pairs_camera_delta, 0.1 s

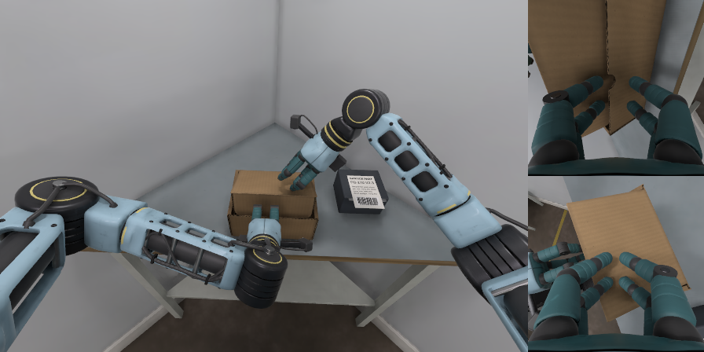R 61 6 573, -54 56 63, 40 -48 78, 8, tips 19 -12 131, 19 12 131, -19 12 131, -19 -12 130. L 5 111 581, 4 -16 99, -3 99 16, 31, tips 19 23 131, 19 -23 131, -19 -23 131, -19 23 131. Base. Head 3 47. Camera 601, 0 -68 -73

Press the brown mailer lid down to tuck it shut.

R: position x=-1 y=+1 z=+0 grip=+1 thumb thumb_x=+0 thumb_y=-1 thumb_z=+0 index index_x=+0 index_y=+0 index_z=+0 middle middle_x=+0 middle_y=+0 middle_z=+0 ring ring_x=+0 ring_y=-2 ring_z=+0 | L: position x=-3 y=+6 z=-18 rotation rx=-3.6 ry=+0.3 rz=+1.1 grip=-21 thumb thumb_x=+0 thumb_y=-10 thumb_z=+0 index index_x=+0 index_y=+11 index_z=+0 middle middle_x=+0 middle_y=+6 middle_z=-1 ring ring_x=+0 ring_y=-11 ring_z=+0
